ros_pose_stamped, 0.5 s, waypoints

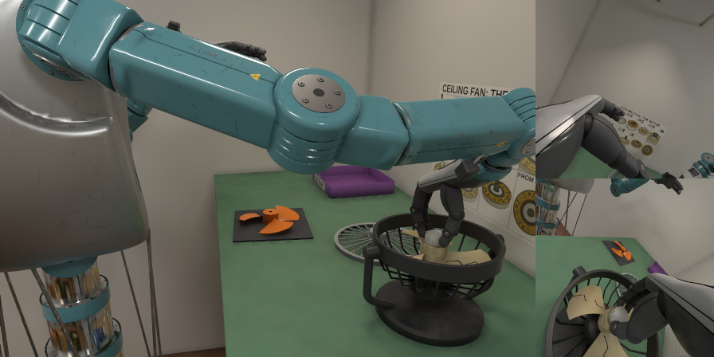R 510 -441 150, 0 0 -100, 20 98 0, 24, tips 17 27 124, 24 66 125, 7 66 125. L 460 97 431, 10 -96 -26, -98 -5 -19, 96, tips 15 12 123, 21 -106 124, 4 -106 125. Base. Camera -30 -788 431, 51 81 -30, 84 -54 -2
right_pose: {position: {x: 0.5098, y: -0.4411, z: 0.1502}, orientation: {x: 0.102, y: 0.995, z: 0.000, w: 0.002}}
right_gripper: {position: 0.0240}
right_thumb: {thumb_x: 0.0170, thumb_y: 0.0270, thumb_z: 0.1238}
right_index: {index_x: 0.0243, index_y: 0.0656, index_z: 0.1250}
right_middle: {middle_x: 0.0066, middle_y: 0.0663, middle_z: 0.1248}
left_pose: {position: {x: 0.4595, y: 0.0971, z: 0.4311}, orientation: {x: 0.533, y: -0.589, z: 0.489, w: 0.360}}
left_gripper: {position: 0.0960}
left_thumb: {thumb_x: 0.0151, thumb_y: 0.0119, thumb_z: 0.1231}
left_index: {index_x: 0.0212, index_y: -0.1056, index_z: 0.1243}
left_middle: {middle_x: 0.0041, middle_y: -0.1061, middle_z: 0.1253}
base: {forward: 0.0000, left: 0.0000, turn_left: 0.000}

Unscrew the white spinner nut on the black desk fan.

right_pose: {position: {x: 0.5115, y: -0.4407, z: 0.1494}, orientation: {x: 0.420, y: 0.907, z: -0.004, w: 0.001}}
right_gripper: {position: 0.0301}
right_thumb: {thumb_x: 0.0168, thumb_y: 0.0237, thumb_z: 0.1241}
right_index: {index_x: 0.0247, index_y: 0.0683, index_z: 0.1248}
right_middle: {middle_x: 0.0066, middle_y: 0.0700, middle_z: 0.1248}
left_pose: {position: {x: 0.4602, y: 0.0969, z: 0.4308}, orientation: {x: 0.533, y: -0.589, z: 0.489, w: 0.360}}
